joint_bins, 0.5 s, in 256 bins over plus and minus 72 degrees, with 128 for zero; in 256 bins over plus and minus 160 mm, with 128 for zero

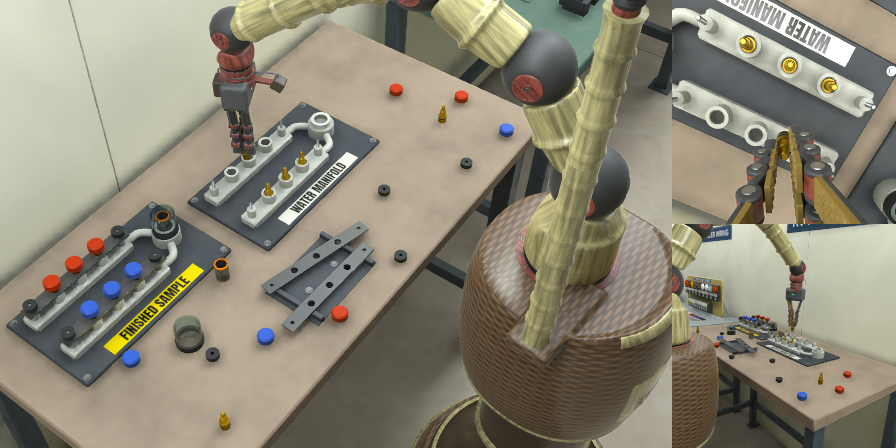R joints -15 31 21 75 0 53 -19, 682 182 1008, -1 0 -100, -57 82 1, 10. Torso joints 282. Base. Camera -358 1042 2297, 44 -48 -76, -74 -67 0

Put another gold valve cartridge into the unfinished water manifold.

132 134 128 123 128 127 122 0 128 128 128 128
